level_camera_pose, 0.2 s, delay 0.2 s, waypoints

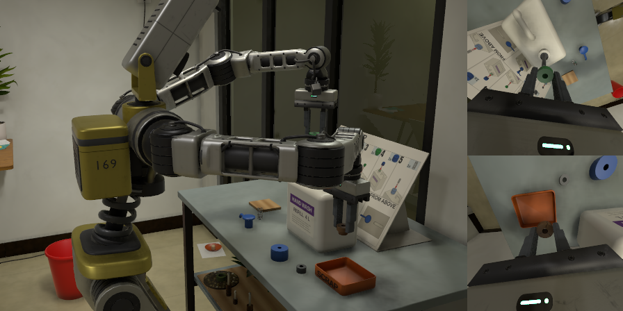R 263 476 1135, 0 100 0, -51 0 86, 31. L 228 305 1399, 0 100 0, -92 0 39, 30. Base. Camera 612, 0 26 97, 100 1 0
R566619534500600500449500586031 L557576600500600500408500539030 B500500500

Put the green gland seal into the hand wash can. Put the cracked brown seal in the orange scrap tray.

R567635526500600500449500586023 L557577599500600500408500539020
